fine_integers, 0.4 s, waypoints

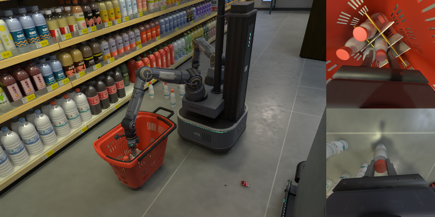R 470 -532 179, 0 0 -100, -98 -18 0, 31. L 207 683 227, 0 0 -100, 71 -71 0, 42. Base. Camera -654 1373 1198, 55 -65 -52, -79 -61 -8
47017,-53151,17888,24066,-20158,73,3088,20681,68340,22660,-28984,-12040,48,4217,0,0,0

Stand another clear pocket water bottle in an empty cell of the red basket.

47042,-53149,19633,24070,-20169,69,2379,20716,68194,24199,-28986,-12041,45,4217,-4,5,1
